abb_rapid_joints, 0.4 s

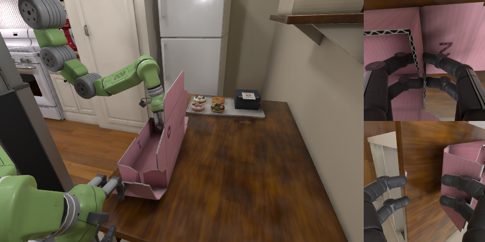R joints 26 17 48 31 160 140 18, 557 -279 63, 1 59 -81, 0 81 59, 46, tips 18 -31 131, 18 31 131, -18 31 131, -18 -32 131. L joints -7 0 36 77 138 121 52, 573 144 38, 28 -1 -96, 6 100 0, 0, tips 18 2 139, 18 -11 137, -18 -7 123, -18 9 126. Torso joints 685. Base. Camera 779 -501 444, -20 85 -49, 98 21 -3
T_ROB_R: MoveAbsJ [25.8,17.1,47.6,31.5,160.2,140.4,17.7], vmax, fine, tool0;
T_ROB_R: g_MoveTo 46.1;
T_ROB_R: Set_thumb [18.4,-31.0,130.9];
T_ROB_R: Set_index [18.4,31.1,130.5];
T_ROB_R: Set_middle [-18.4,31.4,130.8];
T_ROB_R: Set_ring [-18.4,-31.5,130.9];
T_ROB_L: MoveAbsJ [-6.7,0.3,36.4,77.1,137.6,120.6,51.7], vmax, fine, tool0;
T_ROB_L: g_MoveTo 0.0;
T_ROB_L: Set_thumb [17.7,2.1,139.0];
T_ROB_L: Set_index [18.4,-11.3,137.2];
T_ROB_L: Set_middle [-18.4,-7.1,123.4];
T_ROB_L: Set_ring [-18.4,9.0,126.3];
Set_torso [685.1];
Set_base [0.0,0.0,0.0];

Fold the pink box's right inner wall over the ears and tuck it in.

T_ROB_R: MoveAbsJ [20.7,14.5,49.7,33.2,162.9,137.9,23.8], vmax, fine, tool0;
T_ROB_R: g_MoveTo 45.7;
T_ROB_R: Set_thumb [18.4,-30.5,131.8];
T_ROB_R: Set_index [18.4,31.2,130.5];
T_ROB_R: Set_middle [-18.4,31.6,130.3];
T_ROB_R: Set_ring [-18.4,-31.9,131.3];
T_ROB_L: MoveAbsJ [-6.6,0.5,35.1,77.8,138.1,119.9,51.8], vmax, fine, tool0;
T_ROB_L: Set_thumb [17.4,-9.8,131.2];
T_ROB_L: Set_index [18.4,1.0,132.8];
T_ROB_L: Set_middle [-18.4,3.5,116.4];
T_ROB_L: Set_ring [-18.4,-3.7,118.2];
